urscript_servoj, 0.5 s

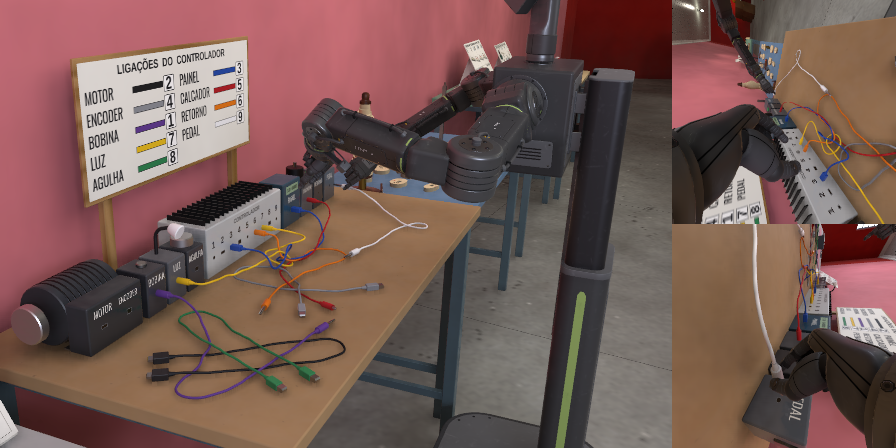R joints 78 55 -113 83 -11 14 31, 602 -247 53, 70 1 -72, 0 100 2, 4, tips 13 27 104, 14 48 106, 5 38 52, -8 36 47, -18 35 42. L joints -18 79 25 109 117 -65 -98, 452 369 242, 57 -5 -82, 9 100 0, 18, tips 12 -18 104, 13 -60 106, 6 -37 62, -8 -34 55, -18 -33 50. Torso joints 783. Base. Camera -146 1685 652, 35 -88 -33, -92 -38 2
servoj([1.3548, 0.9537, -1.9657, 1.4439, -0.1973, 0.2431, 0.5351]) # right
rq_move(243) # right
set_thumb([0.013, 0.027, 0.104]) # right
set_index([0.014, 0.048, 0.106]) # right
set_middle([0.005, 0.038, 0.052]) # right
set_ring([-0.008, 0.036, 0.047]) # right
set_little([-0.018, 0.035, 0.042]) # right
servoj([-0.3068, 1.3789, 0.4297, 1.8941, 2.0475, -1.1260, -1.7174]) # left
rq_move(199) # left
set_thumb([0.012, -0.018, 0.104]) # left
set_index([0.013, -0.060, 0.106]) # left
set_middle([0.006, -0.037, 0.062]) # left
set_ring([-0.008, -0.034, 0.055]) # left
set_little([-0.018, -0.033, 0.050]) # left
set_torso([0.783])
set_base([0.000, 0.000, 0.0000])

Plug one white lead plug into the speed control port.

servoj([1.3709, 0.9059, -1.9928, 1.3527, -0.1902, 0.3050, 0.5720]) # right
rq_move(255) # right
set_thumb([0.014, 0.037, 0.101]) # right
set_index([0.015, 0.037, 0.102]) # right
set_ring([-0.009, 0.036, 0.047]) # right
set_little([-0.018, 0.035, 0.043]) # right
rq_move(200) # left
set_base([0.000, 0.000, -0.0001])
